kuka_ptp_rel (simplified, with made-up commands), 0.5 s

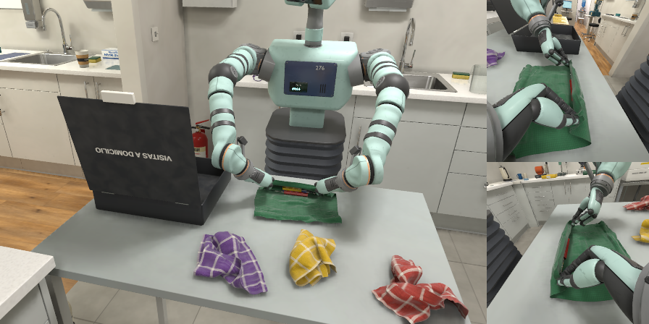R joints 97 28 -134 51 -19 87 97, 487 -99 35, -72 0 -70, 23 94 -24, 0, tips 12 33 106, 14 43 106, 5 38 53. L joints 97 25 -135 46 -18 89 98, 494 83 38, -72 0 -69, -24 94 25, 0, tips 13 -31 106, 15 -42 105, 6 -38 52. Torso joints 251. Base. Camera 1502 36 598, -88 -18 -43, -20 98 1

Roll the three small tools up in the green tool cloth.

R: PTP_REL {A1 -4.15, A2 -1.80, A3 3.94, A4 -7.18, A5 -6.00, A6 5.62, A7 0.54}
R: GRIP(0.1)
L: PTP_REL {A1 -5.29, A2 -2.93, A3 4.27, A4 -10.54, A5 -7.25, A6 8.09, A7 -1.17}
L: GRIP(0.4)
